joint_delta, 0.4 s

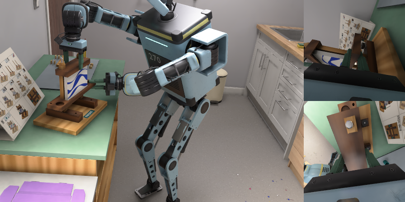R joints 132 16 -98 72 -72 93 22, 568 -83 260, 0 0 -100, 55 -84 0, 60. L joints 99 -2 -120 108 -24 -91 22, 447 -141 118, 89 -46 0, 0 0 -100, 20. Torso joints 431. Base. Camera 1156 1114 765, -60 -66 -45, -77 64 8

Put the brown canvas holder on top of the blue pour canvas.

R499499499500500501500514 L500500501501501500500494 B500500500
